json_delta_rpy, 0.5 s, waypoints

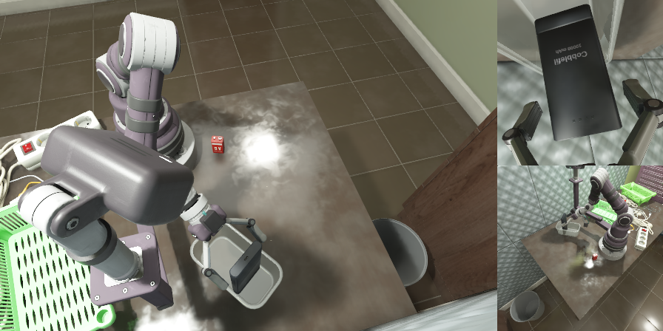R 122 -311 853, 47 -63 -62, 81 59 1, 83. Camera 96 -445 1363, 13 51 -85, 97 -25 0

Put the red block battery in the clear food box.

{"arm": {"position": {"x": -3.2, "y": 11.8, "z": 46.5}, "rotation": {"roll": 0.1, "pitch": 1.7, "yaw": 1.2}}}
